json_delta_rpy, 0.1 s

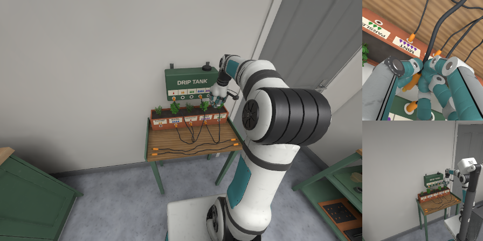R 597 -112 300, 16 2 -99, 34 94 7, 6, tips 0 -13 148, 13 -2 147, 4 5 150, -5 12 148, -20 -9 145. Base. Camera 24 175 732, 72 -10 -68, -14 -99 0

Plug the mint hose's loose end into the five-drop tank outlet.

{"arm": {"position": {"x": 16.7, "y": -2.2, "z": -4.4}, "rotation": {"roll": 0.0, "pitch": -0.2, "yaw": -2.2}, "grip": 0.00}}
